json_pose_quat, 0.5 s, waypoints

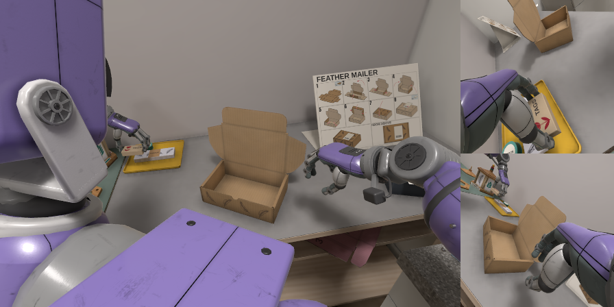R 498 -227 174, 19 28 -94, 54 77 34, 35, tips 15 22 124, 24 72 125, 7 72 125, -10 40 66. L 534 421 96, 0 0 -100, -48 88 0, 72, tips 15 -1 124, 24 -87 125, 6 -88 126, -10 -43 56. Base. Camera 45 -249 558, 72 40 -57, 43 -90 -7
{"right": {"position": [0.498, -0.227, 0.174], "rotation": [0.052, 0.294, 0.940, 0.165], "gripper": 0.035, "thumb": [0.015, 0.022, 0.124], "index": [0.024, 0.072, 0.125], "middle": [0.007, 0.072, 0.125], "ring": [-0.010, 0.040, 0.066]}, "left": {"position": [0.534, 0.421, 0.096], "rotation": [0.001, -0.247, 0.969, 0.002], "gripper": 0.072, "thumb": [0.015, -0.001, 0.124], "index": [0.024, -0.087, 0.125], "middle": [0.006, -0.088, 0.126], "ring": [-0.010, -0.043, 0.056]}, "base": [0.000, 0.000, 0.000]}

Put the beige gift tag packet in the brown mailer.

{"left": {"position": [0.532, 0.399, 0.124], "rotation": [0.000, -0.230, 0.973, 0.001], "gripper": 0.056, "thumb": [0.016, -0.009, 0.125], "index": [0.024, -0.083, 0.125], "middle": [0.006, -0.084, 0.125], "ring": [-0.010, -0.043, 0.057]}}
